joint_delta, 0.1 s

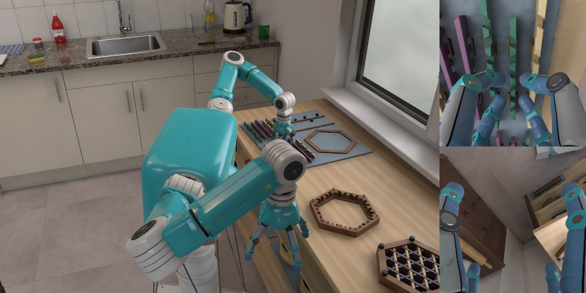R joints 167 108 -126 110 120 -115 -1, 303 -445 344, 0 0 -100, 83 56 0, 126, tips 0 -73 123, 72 0 123, 0 72 123, -72 0 123. L joints 81 111 -91 131 -85 68 -71, 310 445 68, 1 0 -100, -28 -96 0, 26, tips 0 20 123, 19 0 123, 0 -19 123, -19 0 123. Torso joints 317. Base. Camera 293 -1094 974, -14 85 -51, 99 15 -3

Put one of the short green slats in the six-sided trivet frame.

R500499500500500501500500t500500500m500500500 L489492495499488487507501t500500500i500500500m500500500r500500500 B500500500
